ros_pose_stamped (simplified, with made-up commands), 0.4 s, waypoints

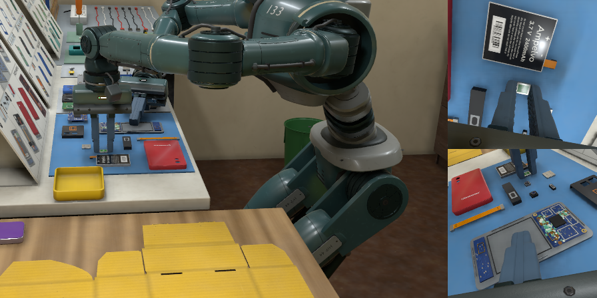R 409 -6 18, 26 86 -43, 96 -28 1, 0. L 481 154 14, -1 0 -100, 100 0 -1, 15. Base. Camera 507 1454 487, -19 -92 -34, -98 19 5
right_pose: {position: {x: 0.4087, y: -0.0057, z: 0.0176}, orientation: {x: -0.677, y: -0.509, z: -0.428, w: 0.315}}
right_gripper: {position: 0.0000}
left_pose: {position: {x: 0.4812, y: 0.1536, z: 0.0142}, orientation: {x: -0.709, y: -0.706, z: 0.004, w: 0.001}}
left_gripper: {position: 0.0153}
base: {forward: 0.0000, left: 0.0000, turn_left: 0.000}

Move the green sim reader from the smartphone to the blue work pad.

right_pose: {position: {x: 0.4087, y: -0.0079, z: 0.0032}, orientation: {x: -0.687, y: -0.513, z: -0.412, w: 0.308}}
left_pose: {position: {x: 0.4817, y: 0.1529, z: 0.0081}, orientation: {x: -0.708, y: -0.706, z: 0.004, w: 0.001}}
left_gripper: {position: 0.0306}
base: {forward: -0.0001, left: -0.0001, turn_left: 0.000}
